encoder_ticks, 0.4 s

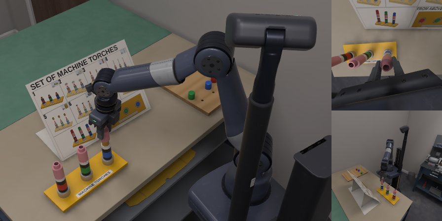R joints -45 28 82 -3 61 19, 411 335 164, 14 8 -99, 45 -89 0, 31. Torso joints 520. Base. Camera -514 693 1147, 62 -40 -67, -54 -84 0
1539,2369,2983,2015,2741,2269,31,520,0,0,2048

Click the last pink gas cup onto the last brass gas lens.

1538,2377,2995,2013,2721,2271,0,520,0,0,2048
